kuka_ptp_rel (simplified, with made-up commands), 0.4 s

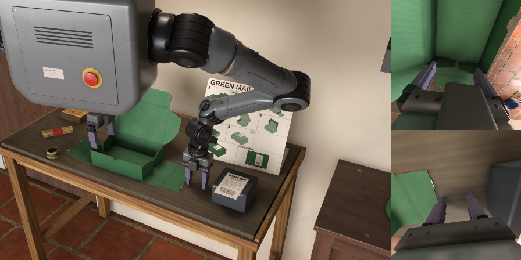R joints 44 51 -98 113 -56 -42 -27, 248 -224 36, 0 0 -100, -21 -98 0, 50. L joints 61 39 -99 107 -68 -30 52, 345 168 90, 1 0 -100, -98 21 -1, 93. Torso joints 571. Base. Camera -844 -468 927, 83 19 -52, 24 -97 2

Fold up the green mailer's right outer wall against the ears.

R: PTP_REL {A1 -0.79, A2 -2.11, A3 -0.16, A4 -2.20, A5 0.97, A6 -0.33, A7 -0.47}
L: PTP_REL {A1 0.04, A2 0.19, A3 -0.02, A4 0.10, A5 -0.02, A6 0.01, A7 -0.07}
L: GRIP(94.0)
